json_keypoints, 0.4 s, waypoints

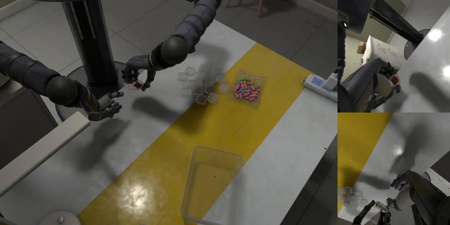R 472 194 115, -63 68 -37, 24 -29 -93, 34, tips 15 22 124, 21 72 125, 4 72 125, -12 72 122, -28 74 109. L 408 261 121, 22 -27 -94, 77 64 0, 31, tips 15 -25 124, 21 -71 125, 4 -71 125, -13 -71 122, -27 -69 109. Camera 997 315 829, -55 4 -83, 6 100 1
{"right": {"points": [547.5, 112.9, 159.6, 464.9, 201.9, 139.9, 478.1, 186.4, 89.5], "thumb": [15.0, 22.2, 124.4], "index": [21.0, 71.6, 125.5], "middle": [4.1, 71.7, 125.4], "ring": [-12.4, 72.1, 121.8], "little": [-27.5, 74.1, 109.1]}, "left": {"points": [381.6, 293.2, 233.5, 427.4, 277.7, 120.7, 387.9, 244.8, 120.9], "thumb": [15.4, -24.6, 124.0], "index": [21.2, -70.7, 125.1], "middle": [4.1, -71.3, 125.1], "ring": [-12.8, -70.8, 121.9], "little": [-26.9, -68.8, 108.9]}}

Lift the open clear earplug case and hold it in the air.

{"right": {"points": [535.3, 121.3, 159.4, 453.1, 210.7, 139.5, 466.4, 195.1, 89.1], "thumb": [15.0, 21.9, 124.5], "index": [21.0, 71.7, 125.5], "middle": [4.1, 71.6, 125.4], "ring": [-12.5, 72.0, 121.8], "little": [-27.5, 74.0, 109.1]}, "left": {"points": [381.8, 293.0, 233.5, 421.9, 273.0, 120.7, 393.7, 249.4, 120.8], "thumb": [15.1, -34.9, 121.5], "index": [21.1, -64.5, 124.0], "middle": [4.2, -69.2, 124.0], "ring": [-12.6, -68.3, 121.2], "little": [-26.9, -68.7, 108.9]}}
